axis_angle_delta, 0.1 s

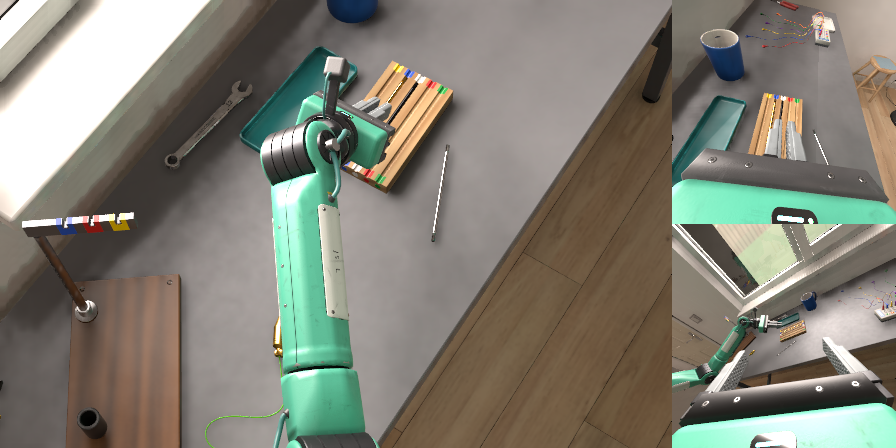R 623 -239 365, 46 81 -36, 72 -58 -38, 110. L 778 203 101, 59 -55 -60, -68 -73 0, 7. Camera -7 352 1335, 46 -5 -89, -19 -98 -4

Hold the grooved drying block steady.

right position: 0.0 0.0 0.0; rotation: -0.59 -0.74 -0.34 0.1
left position: -2.7 0.9 1.4; rotation: -0.74 0.16 -0.65 0.3; gripper: 0.8
